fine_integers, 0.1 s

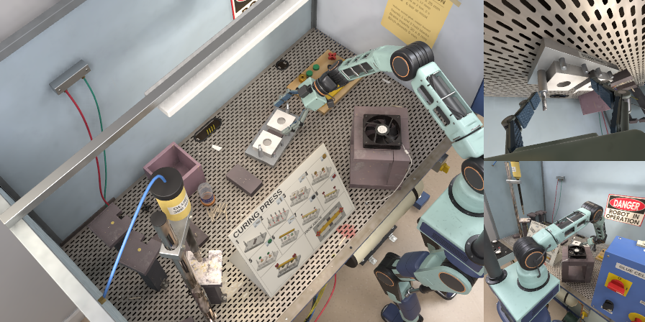R 723 86 64, 41 63 -66, -83 55 0, 117. Base. Camera -115 907 1746, 42 -30 -86, -70 -71 -9
72332,8628,6379,-11107,20702,5054,11694,0,0,0

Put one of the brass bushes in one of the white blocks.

73531,7328,8479,-10485,21284,4564,11695,-8,-1,0
